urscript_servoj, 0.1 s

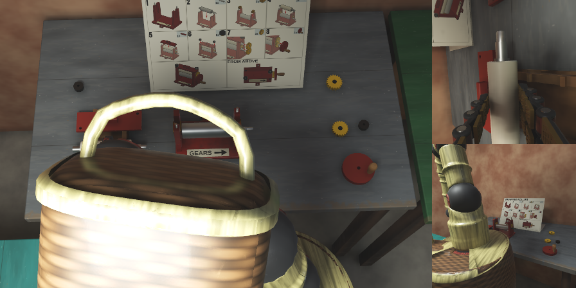R joints -53 17 53 94 -94 47 65, 501 286 63, 72 -25 -65, -63 14 -76, 39. Torso joints 243. Base. Camera -95 162 1414, 37 -10 -92, -25 -97 0
servoj([-0.9197, 0.2921, 0.9214, 1.6445, -1.6397, 0.8146, 1.1265])
rq_move(180)
set_torso([0.243])
set_base([0.000, 0.000, 0.0000])

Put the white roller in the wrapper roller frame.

servoj([-0.9136, 0.1626, 0.8934, 1.7674, -1.5961, 0.7906, 1.0641])
rq_move(202)
